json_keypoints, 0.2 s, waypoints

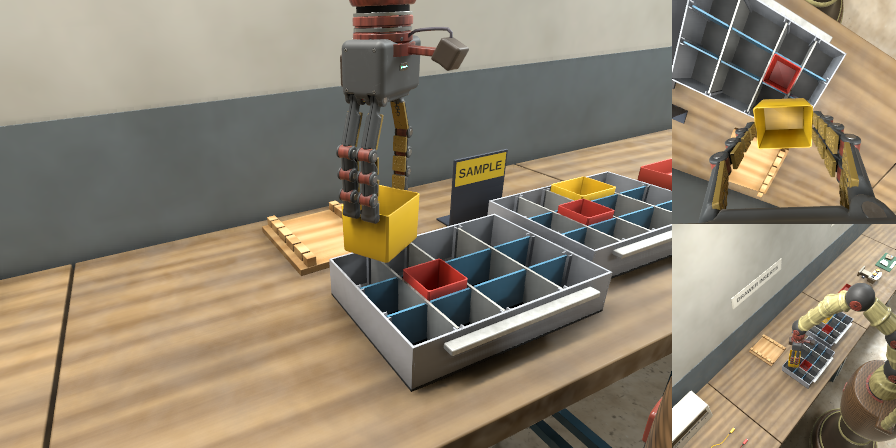R 538 -13 163, 1 1 -100, -34 94 0, 83. Camera 142 322 369, 75 -50 -43, -57 -82 -5
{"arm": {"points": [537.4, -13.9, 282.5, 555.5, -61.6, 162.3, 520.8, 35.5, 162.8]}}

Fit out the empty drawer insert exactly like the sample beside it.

{"arm": {"points": [532.8, -50.4, 282.1, 541.5, -97.8, 161.9, 524.2, -2.0, 162.3]}}
